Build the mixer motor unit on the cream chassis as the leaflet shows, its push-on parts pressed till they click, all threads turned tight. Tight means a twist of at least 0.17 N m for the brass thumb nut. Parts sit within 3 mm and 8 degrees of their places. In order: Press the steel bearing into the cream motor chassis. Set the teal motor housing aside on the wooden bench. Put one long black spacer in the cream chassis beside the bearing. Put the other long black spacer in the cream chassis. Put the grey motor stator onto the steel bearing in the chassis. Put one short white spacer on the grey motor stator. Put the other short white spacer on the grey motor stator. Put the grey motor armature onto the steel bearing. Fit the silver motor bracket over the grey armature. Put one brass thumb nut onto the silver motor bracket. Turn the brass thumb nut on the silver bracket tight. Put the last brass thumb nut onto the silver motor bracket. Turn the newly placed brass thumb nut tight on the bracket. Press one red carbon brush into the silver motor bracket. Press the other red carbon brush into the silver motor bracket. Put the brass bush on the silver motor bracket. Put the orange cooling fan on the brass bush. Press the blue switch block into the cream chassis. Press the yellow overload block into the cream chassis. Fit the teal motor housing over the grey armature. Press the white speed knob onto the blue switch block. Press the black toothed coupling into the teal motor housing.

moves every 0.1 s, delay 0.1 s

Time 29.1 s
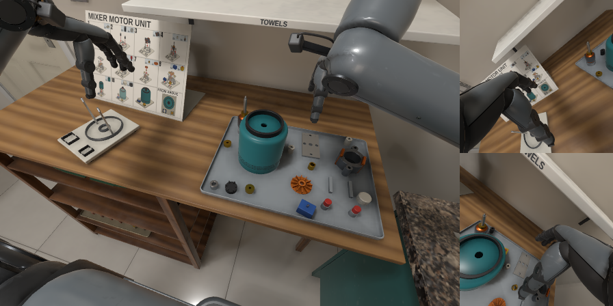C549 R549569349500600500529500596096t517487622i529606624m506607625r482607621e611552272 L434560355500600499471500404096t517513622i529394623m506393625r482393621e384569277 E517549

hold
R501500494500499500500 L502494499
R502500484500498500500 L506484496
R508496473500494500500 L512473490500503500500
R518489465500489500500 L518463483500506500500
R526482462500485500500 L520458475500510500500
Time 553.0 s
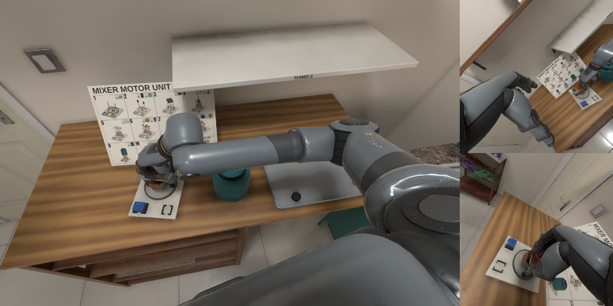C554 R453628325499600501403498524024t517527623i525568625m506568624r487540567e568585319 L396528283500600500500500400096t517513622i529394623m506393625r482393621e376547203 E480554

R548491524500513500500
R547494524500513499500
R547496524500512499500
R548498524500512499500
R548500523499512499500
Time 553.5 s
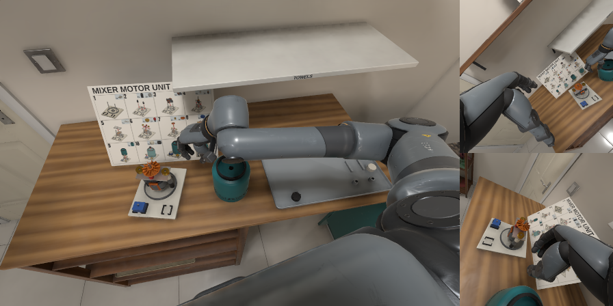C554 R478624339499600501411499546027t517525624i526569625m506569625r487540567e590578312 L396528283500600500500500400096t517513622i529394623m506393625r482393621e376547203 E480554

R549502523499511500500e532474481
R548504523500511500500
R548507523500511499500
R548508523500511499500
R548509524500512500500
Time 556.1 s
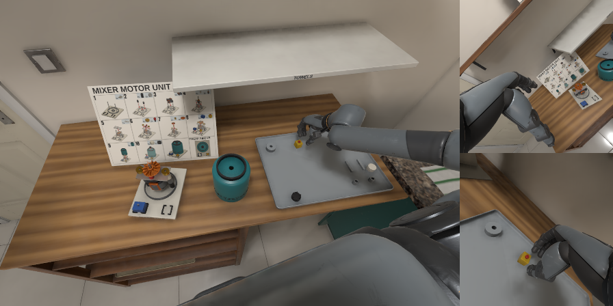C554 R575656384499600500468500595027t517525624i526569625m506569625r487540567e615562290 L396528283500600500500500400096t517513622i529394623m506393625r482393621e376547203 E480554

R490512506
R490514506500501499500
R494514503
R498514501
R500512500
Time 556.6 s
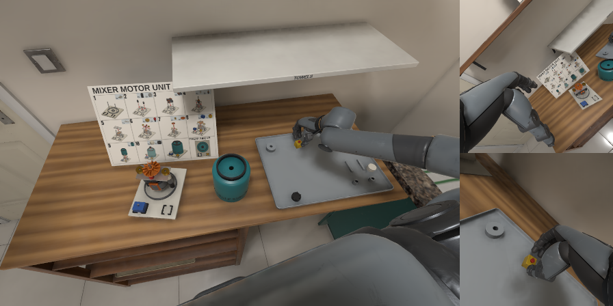C554 R571661386500600499469501595027t517525624i526569625m506569625r487540567e613569292 L396528283500600499500499400096t517513622i529394623m506393625r482393621e376547203 E480554

R500507500
hold
hold
Rt500504500i500497500m500497500
Rt500506500i500495500m500495500
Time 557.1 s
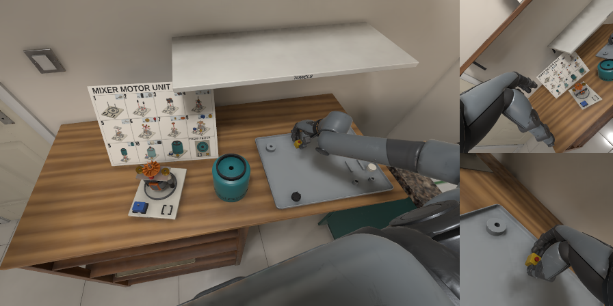C554 R571665386500600499469501595027t517525624i526569625m506569625r487540567e612572292 L396528283500600500500500400096t517513622i529394623m506393625r482393621e376547203 E480554

Ri500495500m500495500
Rt500501500i499495500m500499500
Rt501509497i500496498m500496498r500500499
Rt503526491i499488496m500488495r500500497
Rt505540481i499481493m500481491
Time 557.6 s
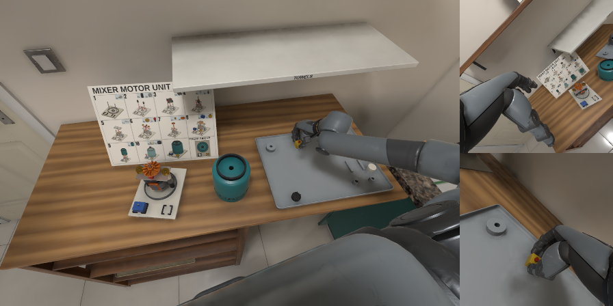C554 R571665386500600499469501595020t517528624i525565625m506565625r487540567e612572292 L396528283500600500500500400096t517513622i529394623m506393625r482393621e376547203 E480554

Rt506542479i498479492m500480490r500500497
Ri498478491m500479490r500500497
Rr500500497
Rr500500497
Rr500500497
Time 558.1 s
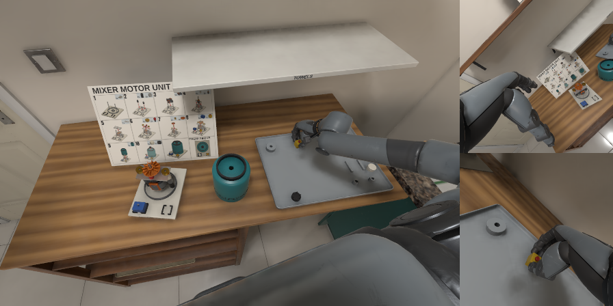C554 R571665386500600499469501595017t516531623i525565624m506565624r487540562e612572292 L396528283500600500500500400096t517513622i529394623m506393625r482393621e376547203 E480554

hold
R500498500r500501497
R497490500500499500500
R493480499500497500500
R482471495500492500500r500501499
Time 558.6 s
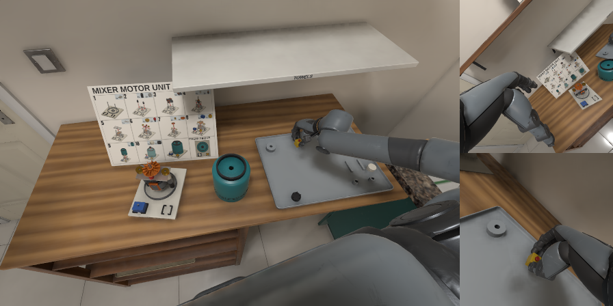C554 R570662386500600500468501595017t516531623i525565624m506565624r487541558e612571292 L396528283500600499500499400096t517513622i529394623m506393625r482393621e376547203 E480554

R472467489500487500500
R465467485500483500500
R462470483499482500500
R462473481499481500500
R462474481499481501500
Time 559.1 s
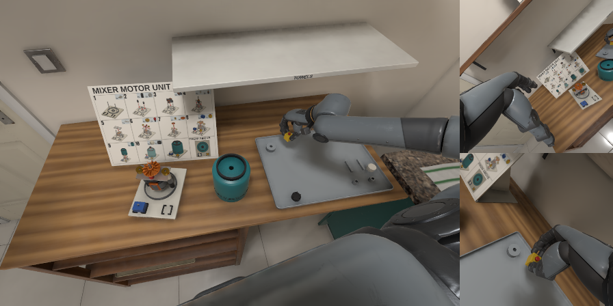C554 R552644378501600500441501581017t516531623i525565624m506565624r487542557e614556294 L396528283500600499500499400096t517513622i529394623m506393625r482393621e376547203 E480554

R462476481500481501500
R461477481500481500500
R461478480499481500500
R461478479499481500500
R461479478500481501500
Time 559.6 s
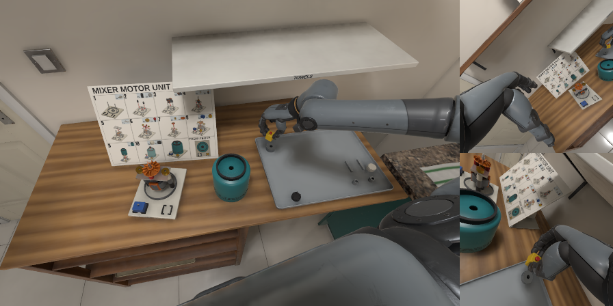C554 R533633368500600500419500558017t516531623i525565624m506565624r487542557e613551296 L396528283500600499500499400096t517513622i529394623m506393625r482393621e376547203 E480554

R460481478500481501500
R459482477499481500500
R459483475499481500500
R458485474500481500500e486508517
R457488472500481500500e485509518
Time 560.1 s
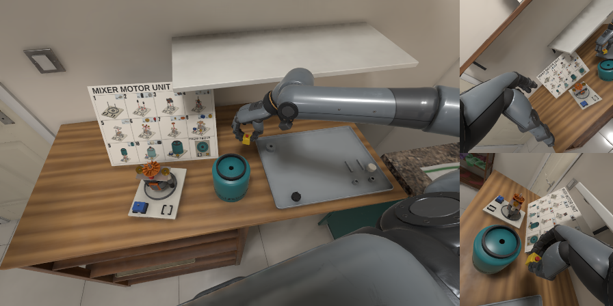C554 R512623355500600500403500526017t516531623i525565624m506565624r487542557e609553302 L396528283500600499500499400096t517513622i529394623m506393625r482393621e376547203 E480554

R456490470500481500500
R457493469499482501500
R460494471499482501500
R464496473500481500500
R468496476500481500500
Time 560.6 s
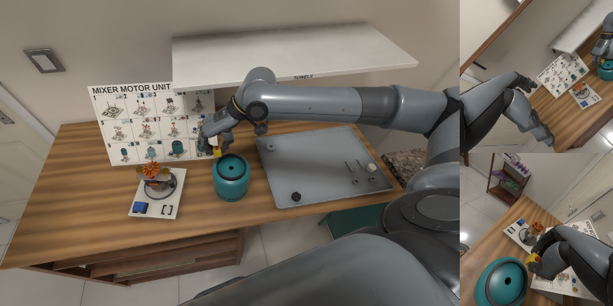C554 R490619340500600500400500491017t516531623i525565624m506565624r487542557e598560312 L396528283500600499500499400096t517513622i529394623m506393625r482393621e376547203 E480554

R472497479500481500500
R475497481500481501500
R479497484500483501500
R488498491500490500500
R496499497
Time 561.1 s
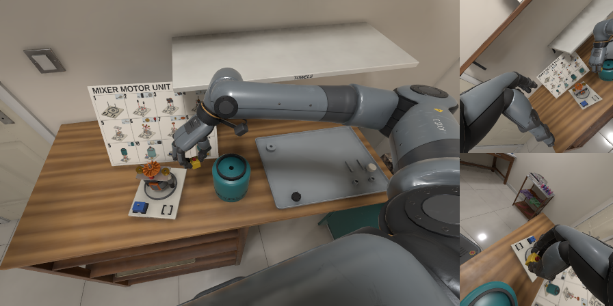C554 R476617329500600501409500459017t516531623i525565624m506565624r487542557e585566320 L396528283500600499500499400096t517513622i529394623m506393625r482393621e377547203 E480554

hold
hold
R501500500
hold
R496500497500495500500
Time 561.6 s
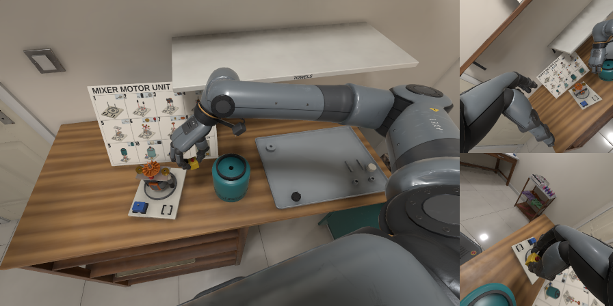C554 R476617329500600501409500459017t516531623i525565624m506565624r487542557e583566321 L396528283500600500500500400096t517513622i529394623m506393625r482393621e376547203 E480554

R488498491500488500500
R483497487500483500500
R482497487500481500500
R483498488500481500500e473500510
R485498489500481500500
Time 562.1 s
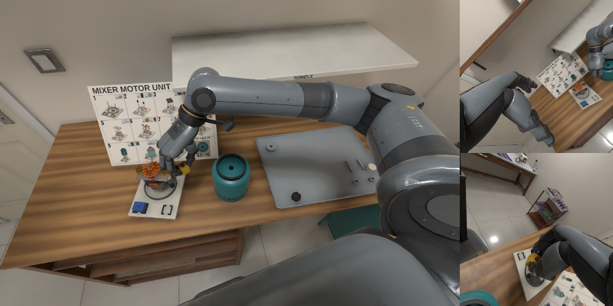C554 R469616324500600501423500436017t516531623i525565624m506565624r487542557e575568324 L396528283500600499500499400096t517513622i529394623m506393625r482393621e376547203 E480554

R486498489500481500500
R486499489499481500500
R487501490500481500500
R487504491500481500500
R486509491500482500500
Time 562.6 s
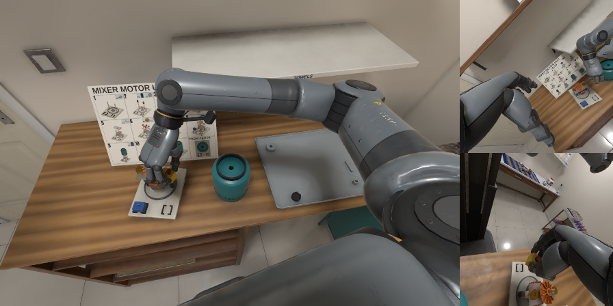C554 R461616318500600500450500413017t516531623i525565624m506565624r487542557e560569328 L396528283500600499500499400096t517513622i529394623m506393625r482393621e376547203 E480554

R485514491500482500500
R485523492500481500500
R485533493500481500500
R486542495501484500500e469512492
R488549497501488500500e473514490
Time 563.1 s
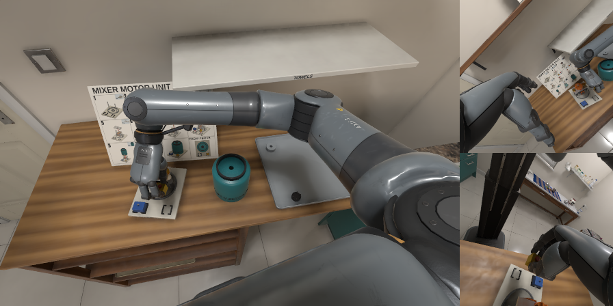C554 R453629314500600500482500402017t516531623i525565624m506565624r487542557e543573327 L396528283500600499500499400096t517513622i529394623m506393625r482393621e376547203 E480554

R491551499500491501500e478517488
R495550500500495501500t508540479i498477491m500478489r500501499e481518488
R497542501501497500500
R498529502
R499516501
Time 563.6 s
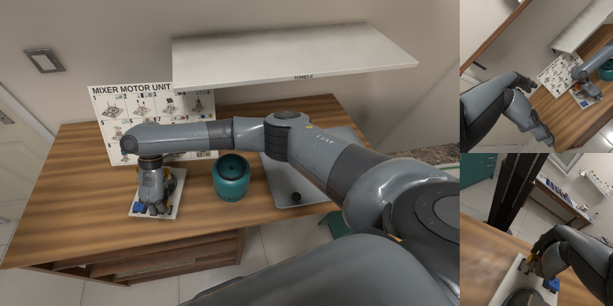C554 R450654313500600500495500400017t517531623i525565625m506565624r486543556e531581320 L396528283500600499500499400096t517513622i529394623m506393625r482393621e376547203 E480554

R500507500
hold
hold
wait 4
R500501500
R499503499
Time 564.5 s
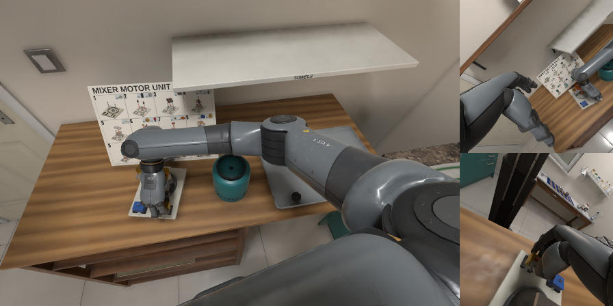C554 R449657314500600501495501400017t517531623i525565625m506564624r486543556e529583319 L396528283500600500500500400096t517513622i529394623m506393625r482393621e376547203 E480554

R499505499499501500500
R499505499
R499505499t506540480m500479490
R499506499
R500506500
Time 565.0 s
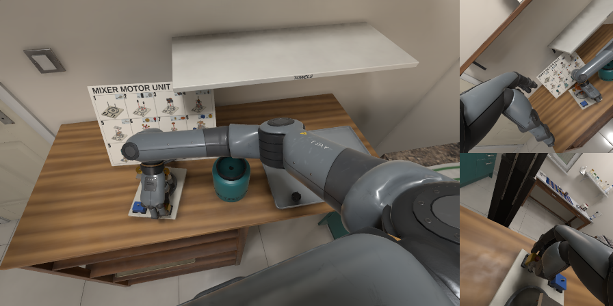C554 R449659313500600500494500400017t517531623i525565625m506564624r486543556e528584318 L396528283500600499500499400096t517513622i529394623m506393625r482393621e376547203 E480554

R500500500
hold
hold
R500500500
hold
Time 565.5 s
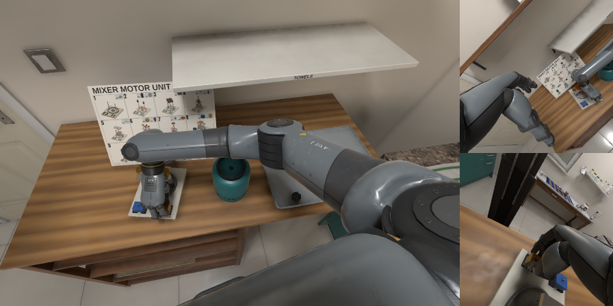C554 R449660313500600500494500400017t517531623i525565625m506564624r486543556e528584318 L396528283500600499500499400096t517513622i529394623m506393625r482393621e377547203 E480554

hold
hold
R500500500
R500501499
R501502499
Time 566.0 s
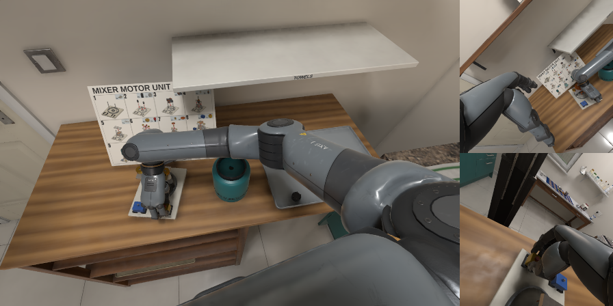C554 R449659313500600500494500400017t517531623i525565625m506564624r486543556e528584318 L396528283500600500500500400096t517513622i529394623m506393625r482393621e376547203 E480554

R501502499
R501502500
R501502500
R501502501t505540480
hold
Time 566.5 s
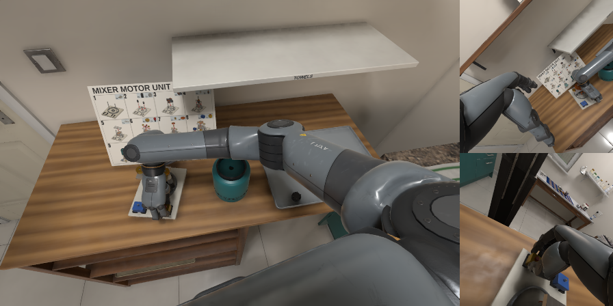C554 R449661313500600500494500400017t517531623i525565625m506564624r486543556e528585318 L396528283500600500500500400096t517513622i529394623m506393625r482393621e376547203 E480554

R500501501
R499501501
R499502501
R499502501
R499502500
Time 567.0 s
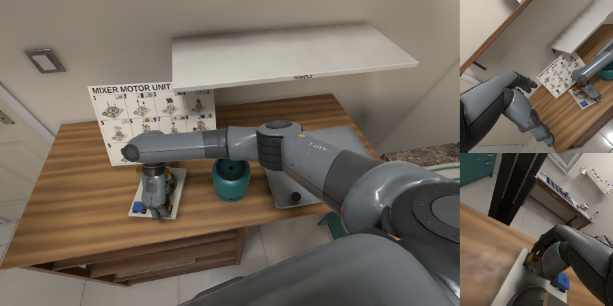C554 R449661314500600500494500400017t517531623i525565625m506565624r486543556e527585317 L396528283500600500500500400096t517513622i529394623m506393625r482393621e376547204 E480554

R498501500
R499501499
R499502499
hold
R500501500
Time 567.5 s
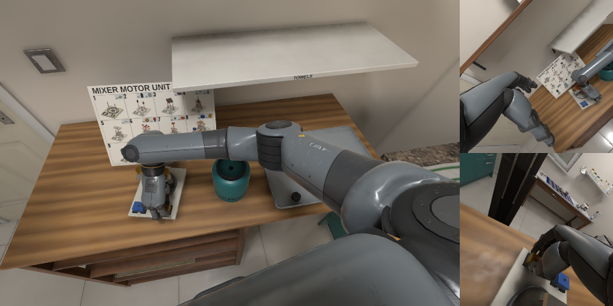C554 R449661313500600500494500400017t517531623i525565625m506565624r486543556e527585317 L396528283500600499500499400096t517513622i529394623m506393625r482393621e376547203 E480554

hold
hold
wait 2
R500503500t507544475i498474488m500476487
R500505500t507546474i498473488
R500507500
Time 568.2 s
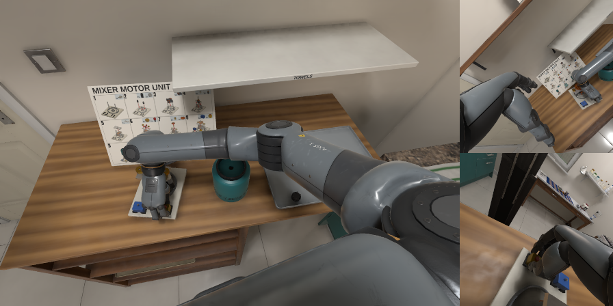C554 R449661313500600500494500400017t517531623i525565624m506564624r486543556e527585317 L396528283500600500500500400096t517513622i529394623m506393625r482393621e376547203 E480554

R500509500m500476487
R500512500
R499513500t508547472i498475489m500476488
R499515500500500500500
R500517500
